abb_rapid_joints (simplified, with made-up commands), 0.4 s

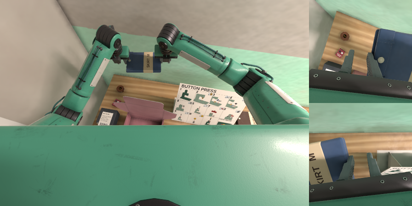R joints 56 21 -65 96 41 -96 63, 637 -62 1156, 32 -4 -95, -4 -100 2, 30. L joints 34 19 -30 104 24 -107 34, 628 176 1159, 32 1 -95, -1 -100 -1, 29. Torso joints 927. Base. Camera 121 0 1695, 43 0 -90, 0 -100 0
T_ROB_R: MoveAbsJ [56.4,20.8,-65.0,95.8,41.3,-96.2,63.5], v10, fine, tool0;
T_ROB_R: g_MoveTo 29.5;
T_ROB_L: MoveAbsJ [33.8,19.0,-30.4,104.1,24.1,-106.6,33.5], v10, fine, tool0;
T_ROB_L: g_MoveTo 29.4;
Set_torso [926.5];
Set_base [0.0,0.0,0.0];

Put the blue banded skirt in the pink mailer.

T_ROB_R: MoveAbsJ [56.2,20.4,-64.9,95.8,41.7,-95.6,63.4], v50, fine, tool0;
T_ROB_R: g_MoveTo 32.3;
T_ROB_L: MoveAbsJ [33.7,18.6,-30.4,104.2,24.6,-106.0,33.5], v60, fine, tool0;
T_ROB_L: g_MoveTo 32.2;
Set_base [-13.3,-4.5,-0.5];
